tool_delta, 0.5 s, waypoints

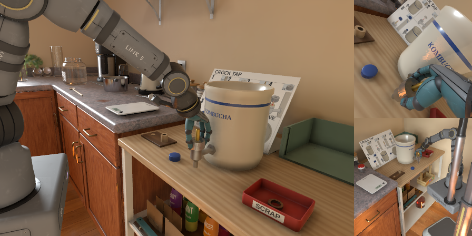R 64 251 599, 0 100 -1, 74 1 67, 38, tips 12 14 104, 21 64 105, 6 65 105. Base. Camera 1203, 1 28 96, 100 -3 0

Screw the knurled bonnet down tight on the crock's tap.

R500501499500500588485t503527492i498486497m499485495 B500500500
